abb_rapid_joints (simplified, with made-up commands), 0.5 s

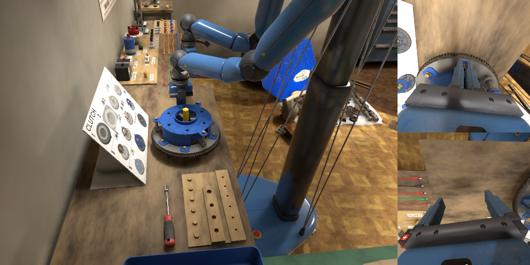R joints 22 -2 108 0 -106 -34, 395 -343 166, 0 0 -100, -20 98 0, 94. L joints -42 24 60 -1 -85 138, 447 -116 96, 0 1 -100, -99 -10 0, 9. Torso joints 836. Base. Camera 476 855 742, -9 -78 -63, -99 10 1
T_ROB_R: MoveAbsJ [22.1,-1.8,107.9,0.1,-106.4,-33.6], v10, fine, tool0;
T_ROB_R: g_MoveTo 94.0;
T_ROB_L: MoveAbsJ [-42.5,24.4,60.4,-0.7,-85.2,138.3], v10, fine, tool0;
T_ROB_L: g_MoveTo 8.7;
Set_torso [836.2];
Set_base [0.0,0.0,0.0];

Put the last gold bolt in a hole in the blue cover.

T_ROB_R: MoveAbsJ [22.1,-1.6,107.5,0.1,-106.3,-33.6], v10, fine, tool0;
T_ROB_L: MoveAbsJ [-42.4,25.1,57.6,-0.7,-83.2,138.3], v30, fine, tool0;
T_ROB_L: g_MoveTo 0.2;
Set_base [0.1,-0.1,0.0];
